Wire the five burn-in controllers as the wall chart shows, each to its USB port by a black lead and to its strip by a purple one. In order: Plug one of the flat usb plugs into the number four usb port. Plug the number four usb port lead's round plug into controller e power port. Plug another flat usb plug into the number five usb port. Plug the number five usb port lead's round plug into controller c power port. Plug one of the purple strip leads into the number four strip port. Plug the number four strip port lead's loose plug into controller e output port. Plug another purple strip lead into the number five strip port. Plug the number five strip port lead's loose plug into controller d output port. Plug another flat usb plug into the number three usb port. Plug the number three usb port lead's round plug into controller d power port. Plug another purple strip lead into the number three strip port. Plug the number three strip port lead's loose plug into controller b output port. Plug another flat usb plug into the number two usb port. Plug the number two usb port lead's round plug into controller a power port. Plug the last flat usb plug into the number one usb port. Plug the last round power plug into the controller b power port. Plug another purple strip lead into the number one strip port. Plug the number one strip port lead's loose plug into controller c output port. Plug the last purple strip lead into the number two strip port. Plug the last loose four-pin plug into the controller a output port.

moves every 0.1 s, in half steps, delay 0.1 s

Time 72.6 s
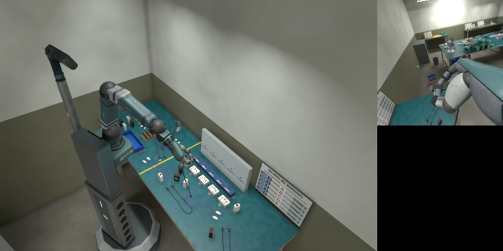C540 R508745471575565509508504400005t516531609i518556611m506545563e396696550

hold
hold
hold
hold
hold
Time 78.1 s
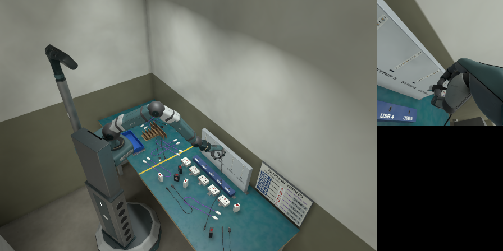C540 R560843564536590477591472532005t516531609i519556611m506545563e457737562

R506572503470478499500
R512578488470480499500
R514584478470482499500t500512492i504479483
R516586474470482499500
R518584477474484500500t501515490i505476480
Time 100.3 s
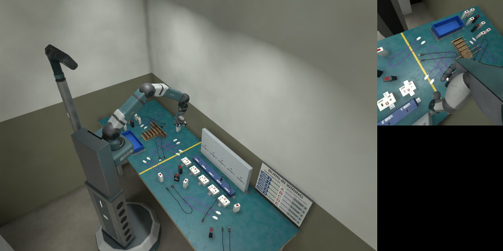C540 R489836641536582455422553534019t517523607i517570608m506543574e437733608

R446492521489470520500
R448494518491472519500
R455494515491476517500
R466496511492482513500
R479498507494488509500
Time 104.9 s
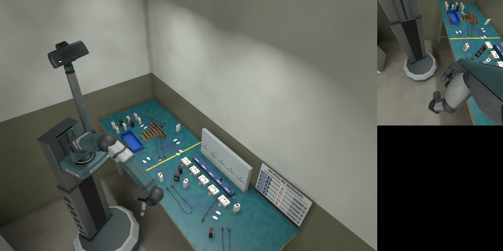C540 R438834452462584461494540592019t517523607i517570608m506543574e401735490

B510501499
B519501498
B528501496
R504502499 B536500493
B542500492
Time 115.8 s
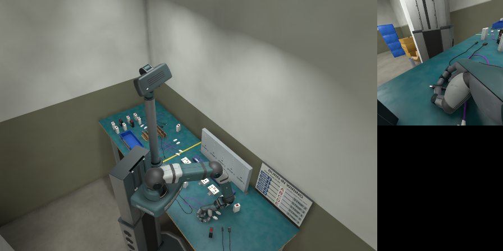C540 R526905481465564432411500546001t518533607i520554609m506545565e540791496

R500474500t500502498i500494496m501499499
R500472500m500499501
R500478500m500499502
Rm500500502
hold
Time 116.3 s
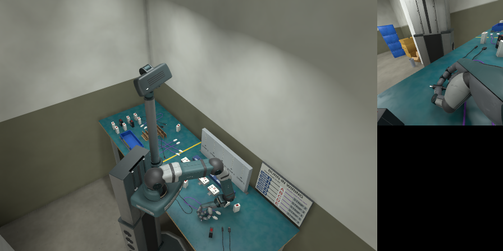C540 R526899482465564432411500546001t518533607i520554609m506544565e541785496

hold
R498490500501500496500t500505497i501491495m500499502
R498478500501500492500t501509495i502487492m500500501
R500460500505500485500t501513493i503484489m500500499
R498446498508500477500m500500497
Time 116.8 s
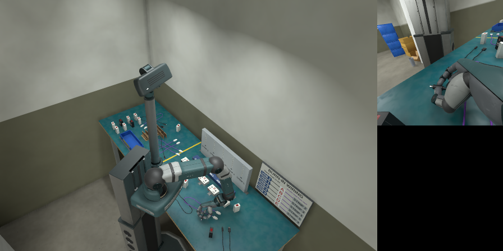C540 R526896482466566432411502546000t518533607i519553609m507544567e541781496

R496432497511500471500t501514491i504483487m500500497
R496424497509500469500t502517489i505481485m500501498
R500426502508502467500t502520487i505478483
R505434505508504467500t503522485i506476480
R513450510504506466500t503524482i506475477m500500499
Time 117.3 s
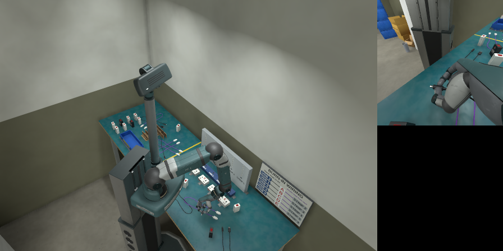C540 R527878482487578439415524548001t518534607i519553610m507545563e534746494

R518462513501510468500t504527480i507473474
R521472518501514468500
R523478520501514468500t503523483i506475477
R523480520503516468500t502520486i505478481m500501498
R525478522505516468500t502516489i505481485
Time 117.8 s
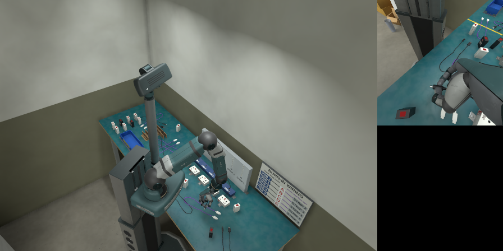C540 R532870487505580440432546556000t518534607i519553610m507545562e525731494

R525478522505516468500t502512492i504484488
R525480522507516469500m500500501
R523480522509516469500
R522480524509516469500
R522480524511518469500
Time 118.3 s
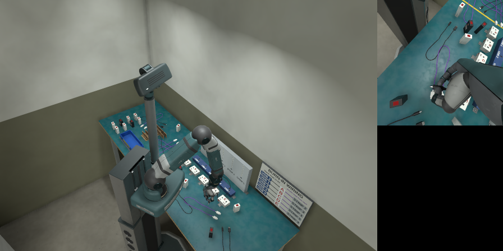C540 R539864493519580443456559568001t518534607i519553610m507546562e517722494

R522480524513518472500
R525478520513518472500
R526480516514520474500
R529480511514522474500
R530480505514522476500
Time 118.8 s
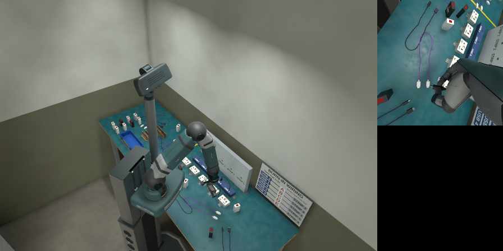C540 R546859499530580448485558580001t518534607i519553610m507546562e512716492

R533480499514522476500
R536480494516522476500
R536480492516524476500
R536480492516524478500
R536480492516522478500
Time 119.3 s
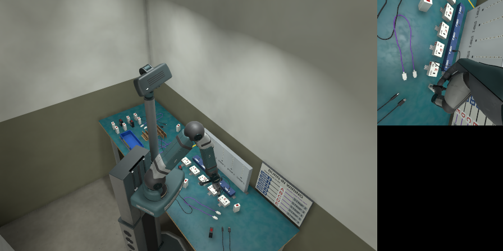C540 R556854498536580452514546587001t518534607i519553610m507546562e510713488

R536480492518522477500
R536480490518522477500
R536480488518522477500t501514491i504483487m500499501
R536480488518520477500t501513492i504484488
R535480487518520477500
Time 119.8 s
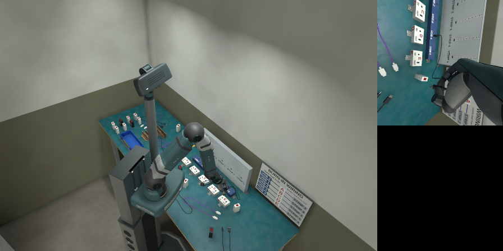C540 R566848496543579456540527588001t518534607i519553610m507545562e510713485

R535480487520520477500
R535480487520520477500t501514491i504483486
R533482487518518479500
R528486488515514482500t502517489i505480484
R520490491510510487500
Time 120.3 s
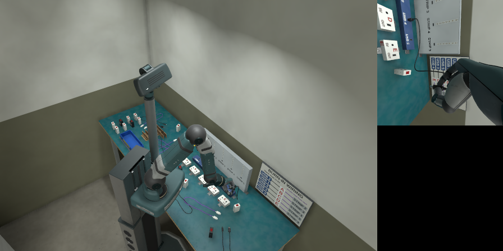C540 R574844493550577461556504582000t518534607i519553610m507545563e512714483

R513494494508506491500t501513492i504484488m500501499
R507496497
hold
hold
hold
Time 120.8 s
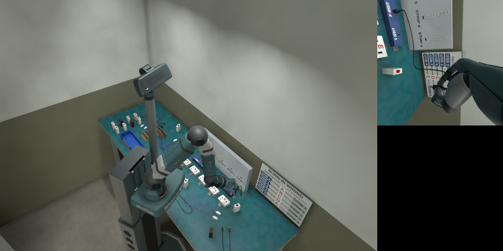C540 R577842492554576463561496579001t518534607i519553610m507546562e514715482

hold
hold
hold
hold
hold
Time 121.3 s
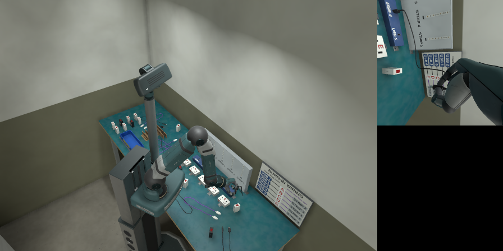C540 R577842492554576463561496579001t518534607i519553610m507546562e514715482

hold
B496500503
B483500511
B468499520
B458499526
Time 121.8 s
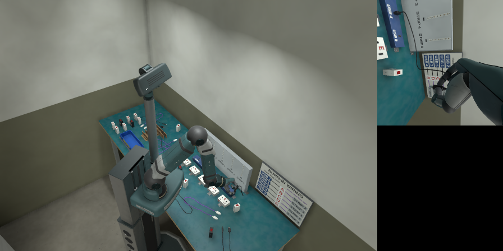C540 R574843496554576464559496581001t518534607i519553610m507546562e508715487

B458499526
B467499520
R505502495 B484500510
R505502497500500500500
hold
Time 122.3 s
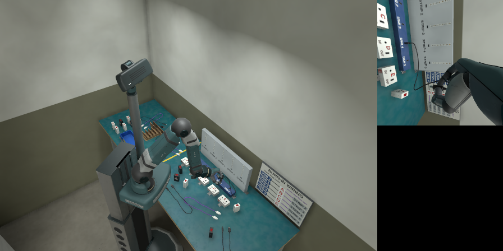C540 R557842513557576468553496584001t518534607i519553610m507546562e495715496

hold
hold
hold
hold
hold
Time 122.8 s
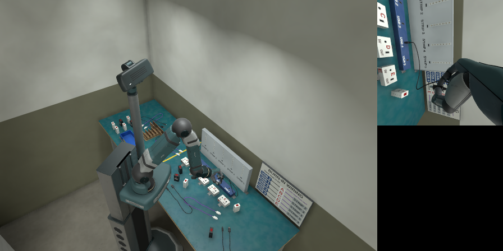C540 R557842512557576468553496584001t518534607i519553610m507546562e495715496

hold
hold
hold
hold
hold
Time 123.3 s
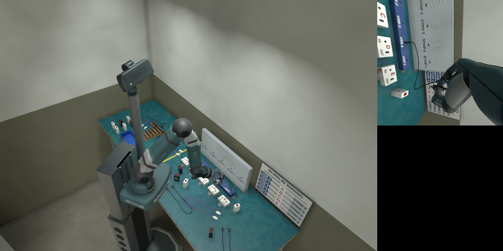C540 R558842512557576468553496585001t518534607i519553610m507546562e495715496

R505508507
R512518514500498500500
R520534524498496500500
R525548533498494500500
R526566537500494500500
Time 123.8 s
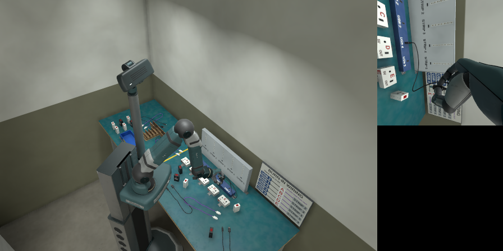C540 R561847516558576469551496586001t518534607i519553610m507546562e501721500

R524580536500494498500t501515490i504481485m500499501
R516592527500494498500t501518488i505479483
R508596515t502521486i506477480
R501592508500498500500t502523484i506475478
R497586504t503525481i507474474
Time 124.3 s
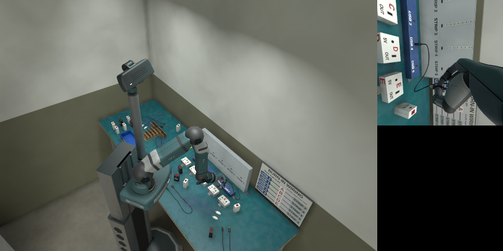C540 R566870522559575471548496588000t517534607i519553610m507545563e514743507

R498574502t503526480i507473473
R498562502
R500548502t503525482i507473475
R500538502t502521485i506476478m500501499
R498526500t502517488i505479482m500501498
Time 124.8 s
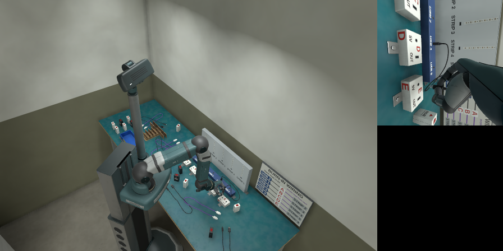C540 R566887522559575471548496588000t517534608i519554610m507545563e519758509

R498516500t501513491i504482486
Rt501512492i504483487
R500502500m500500501
hold
hold
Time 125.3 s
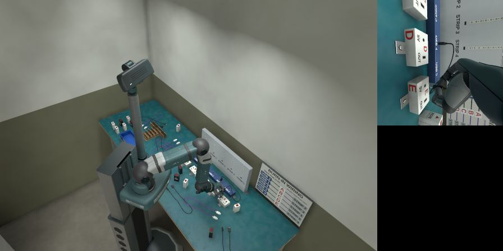C540 R565890522559575471548496588001t517534607i519553610m507546561e520760509

R500504500501500496500
R500508500502498490500
R500512500502498486500
R500514500503498484500
R498514500502498488500
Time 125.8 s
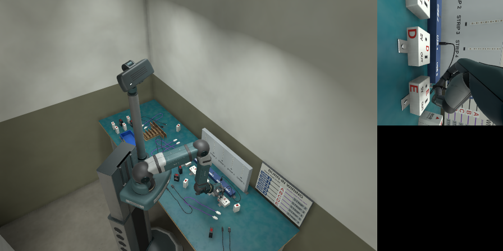C540 R566891522565571473546492588001t517534607i519553610m507546562e521766510

R500510500
R500506500
R500506500
R498508498t501514491i504482486m500499501
R500510498
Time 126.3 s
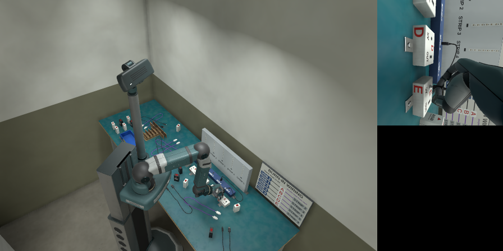C540 R566893522568568473545490588001t517534607i519553610m507546562e521769510

R498510500t502517489i505480483
R498508500t502519487i505478481
Rt503522485i506476478
Rt504524483i507474476
Rt504526481i507473473
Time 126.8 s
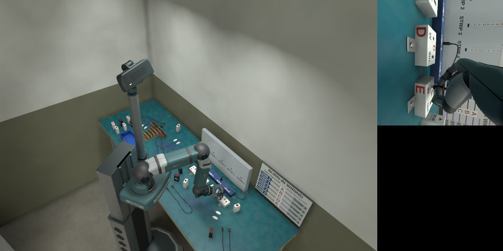C540 R566894522568568473545489588000t517534607i519553610m507545563e521770510

hold
hold
R500508498
R500512498
R498514498
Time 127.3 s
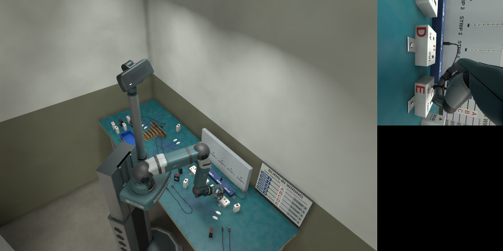C540 R566894522568568473545489588000t517534607i519554610m507545563e521771510

R498516498
R498520498
R500520498
R498518498
R498520498
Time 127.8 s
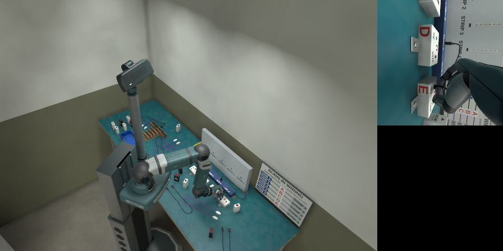C540 R566896522568568473546489588000t516535607i519554610m507545563e522772510

R498520498
hold
R500514498
R500510498498500502500
R500506498
R500504498
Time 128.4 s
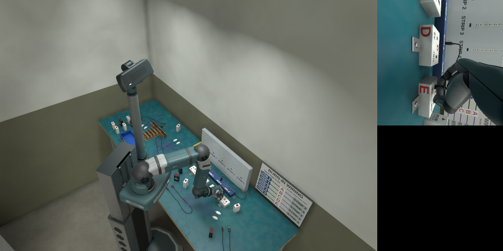C540 R566896522568568473546489588000t515536606i518555610m507545563e522772510

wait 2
Rt503514492i504483488
Rt499500500i500499500
Rt500498500i500502500
Rt500495500i500504500
R500502498t501490500i499513499m500499503
R500500500t501486500i498518497m500499506
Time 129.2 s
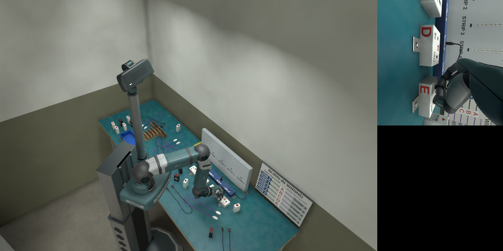C540 R566897522568568473545490589004t515532606i518558610m507545563e522772510

Rt501493500i498513497
Rt501498500i499504498m499500506
Rm499500506
Ri500498500
hold
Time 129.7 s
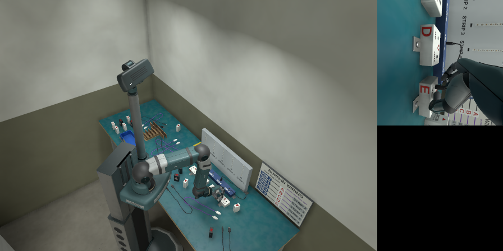C540 R566897522568568473545490589019t517523606i517571607m506543572e522772510

Rm500500502
R498496502500500500500
R491490505500498500500
R483484505
R479480507500496500500
